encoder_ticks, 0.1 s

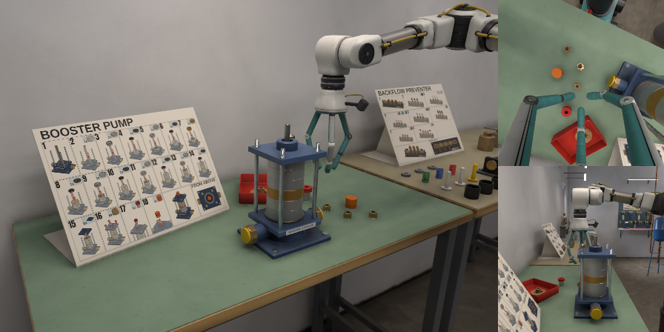R joints 107 22 -102 109 99 -79 8, 531 21 130, 0 0 -100, 22 98 0, 28, tips 0 -21 199, 17 10 199, -18 10 200. Torso joints 317. Camera -149 811 458, 75 -58 -31, -61 -79 1
3264,2298,883,3291,3178,1147,2134,28,0,-21,199,17,10,199,-18,10,200,317

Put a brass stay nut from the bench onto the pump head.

3213,2309,843,3299,3112,1189,1894,28,0,-20,199,17,10,200,-18,10,200,317
